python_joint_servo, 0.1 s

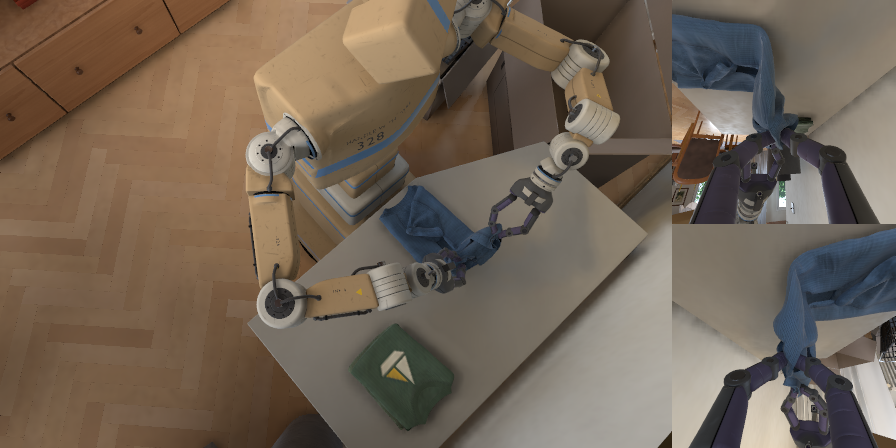R joints 88 39 -81 106 -54 3 -7, 452 -75 884, 20 66 -72, -96 29 -1, 0, tips 0 -3 146, 0 13 147. L joints 80 30 -60 97 -71 1 -15, 457 49 906, 15 -68 -72, 98 22 0, 0, tips 0 3 145, 0 -13 145. Torso joints 388. Base. Camera 419 -417 1941, -22 17 -96, 65 76 -2
right.servo_j([1.544, 0.685, -1.409, 1.843, -0.935, 0.051, -0.125])
right.gripper.move(0.000)
right.move_thumb(0.000, -0.003, 0.146)
right.move_index(0.000, 0.013, 0.147)
left.servo_j([1.392, 0.526, -1.051, 1.696, -1.235, 0.022, -0.255])
left.gripper.move(0.000)
left.move_thumb(0.000, 0.003, 0.145)
left.move_index(0.000, -0.013, 0.145)
torso.move(0.388)
base.move(0.000, 0.000, 0.000)

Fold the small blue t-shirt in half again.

right.servo_j([1.552, 0.708, -1.405, 1.876, -0.952, 0.137, -0.182])
right.move_thumb(0.000, 0.020, 0.132)
right.move_index(0.000, -0.020, 0.128)
left.servo_j([1.432, 0.565, -1.110, 1.777, -1.201, 0.105, -0.252])
left.move_thumb(0.000, -0.018, 0.133)
left.move_index(0.000, 0.017, 0.129)
torso.move(0.390)
